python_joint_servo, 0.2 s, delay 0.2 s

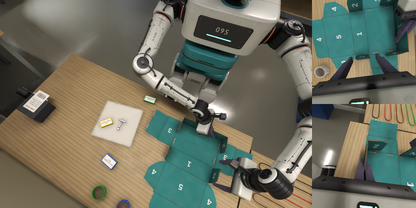R joints 73 6 -102 86 74 -42 -2, 413 174 19, 6 55 -83, 100 -8 2, 3. L joints 85 30 -90 56 98 -82 -69, 599 219 99, -2 -18 -98, -100 7 1, 90. Torso joints 362. Base. Camera 708 -65 809, -40 -13 -91, -37 93 3
right.servo_j([1.282, 0.100, -1.778, 1.494, 1.299, -0.737, -0.038])
right.gripper.move(0.003)
left.servo_j([1.479, 0.521, -1.579, 0.970, 1.711, -1.426, -1.210])
left.gripper.move(0.090)
torso.move(0.362)
base.move(0.000, 0.000, 0.000)

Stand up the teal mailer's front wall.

right.servo_j([1.273, 0.095, -1.780, 1.478, 1.323, -0.740, -0.064])
right.gripper.move(0.000)
left.servo_j([1.463, 0.508, -1.579, 0.944, 1.695, -1.405, -1.227])
